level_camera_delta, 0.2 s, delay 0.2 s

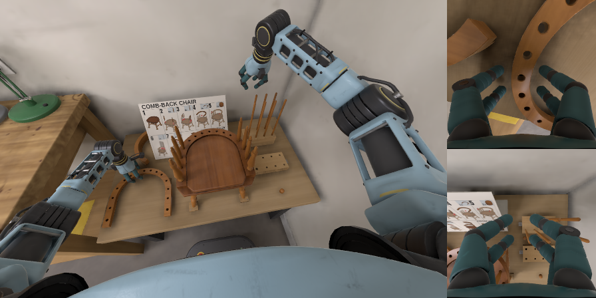R 111 336 573, -7 90 43, 99 0 17, 24, tips 19 -20 131, 19 20 131, -19 20 131, -19 -20 131. L -446 692 338, -1 100 0, 51 1 -86, 50, tips 19 33 131, 19 -33 131, -19 -33 131, -19 33 131. Base. Head -8 54. Camera 716, 0 81 58, 100 0 0

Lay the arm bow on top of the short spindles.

R500500500500500500501t500500500i500500500m500500500r500500500 L500500500500500500489t500493500i500506500m500506500r500493500 B500500500
